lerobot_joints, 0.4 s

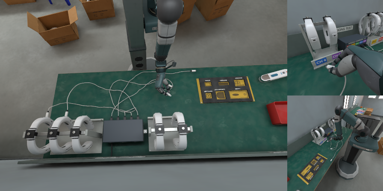R joints 97 58 136 -72 59, 41 -454 113, 45 -57 -68, -77 -64 2, 2, tips 16 34 125, 16 57 126, 7 45 63. Torso joints 716. Base. Camera -123 -756 989, 2 33 -94, 99 -14 -3
{"j1.pos": 96.8, "j2.pos": 57.7, "j3.pos": 136.3, "j4.pos": -71.8, "j5.pos": 59.3, "grip.pos": 2, "thumb_x.pos": 15.8, "thumb_y.pos": 33.9, "thumb_z.pos": 124.5, "index_x.pos": 16.1, "index_y.pos": 56.7, "index_z.pos": 126.2, "middle_x.pos": 6.8, "middle_y.pos": 45.2, "middle_z.pos": 63.0, "t1.pos": 716.0, "forward.pos": 0.0, "left.pos": 0.0, "turn_left.pos": 0.0}

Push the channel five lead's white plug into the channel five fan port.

{"j1.pos": 97.0, "j2.pos": 57.7, "j3.pos": 136.2, "j4.pos": -71.6, "j5.pos": 59.3, "grip.pos": 0, "thumb_x.pos": 17.2, "thumb_y.pos": 45.1, "thumb_z.pos": 120.7, "index_x.pos": 17.5, "index_y.pos": 46.0, "index_z.pos": 122.7, "middle_x.pos": 6.7, "middle_y.pos": 44.6, "middle_z.pos": 63.1, "t1.pos": 716.0, "forward.pos": 77.9, "left.pos": -6.4, "turn_left.pos": -9.7}
